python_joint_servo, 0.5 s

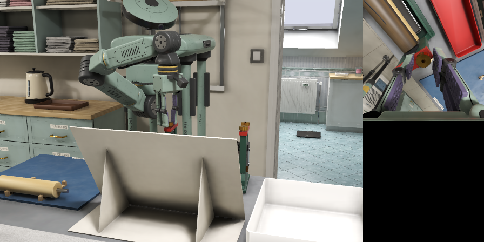R joints 19 118 -73 90 -61 105 18, 630 259 1076, 0 0 -100, 87 -49 0, 34. Torso joints 619. Base. Camera 1814 730 1358, -92 -33 -22, -34 94 -1
arm.servo_j([0.339, 2.057, -1.280, 1.573, -1.063, 1.827, 0.319])
arm.gripper.move(0.034)
torso.move(0.619)
base.move(0.000, 0.000, 0.000)

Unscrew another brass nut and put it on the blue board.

arm.servo_j([0.343, 2.062, -1.282, 1.575, -1.059, 1.820, 1.458])
